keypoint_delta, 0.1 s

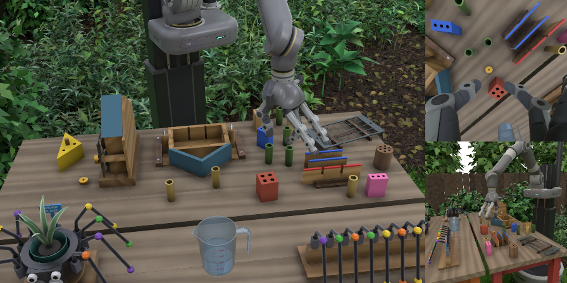R 171 695 1058, 3 100 -2, 74 -4 -67, 44, tips 0 -42 176, 30 125 157, 0 25 178, -30 125 157. Base. Camera 863, -2 56 83, 100 4 0

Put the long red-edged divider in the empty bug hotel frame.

R541517497516499495483499498t500512500i500500500m500499500r500500500
